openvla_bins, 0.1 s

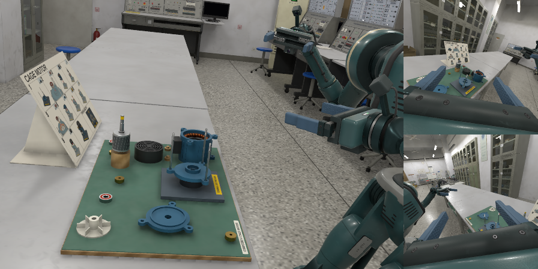R 250 -272 1166, -43 34 -84, -89 -33 32, 110. L 209 -41 752, -66 -27 71, 75 -20 63, 110. Base. Camera 540, 11 -93 -35

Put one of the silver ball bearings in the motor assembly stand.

128 128 128 128 128 128 255 128 128 128 128 128 128 255 138 116 128
